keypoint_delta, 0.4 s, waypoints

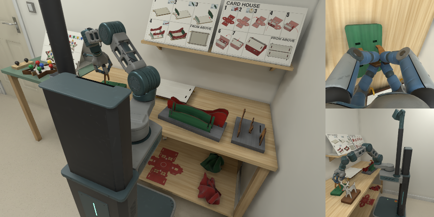R -361 556 1223, 10 90 42, 83 -31 46, 8, tips 0 -13 157, 14 0 156, 0 14 157, -14 0 157. Base. Camera 1487, 4 57 82, 100 -6 0

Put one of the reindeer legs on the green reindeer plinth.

R492512504507498503493503495t500511495i484500491m500483490r516500491 B500500500
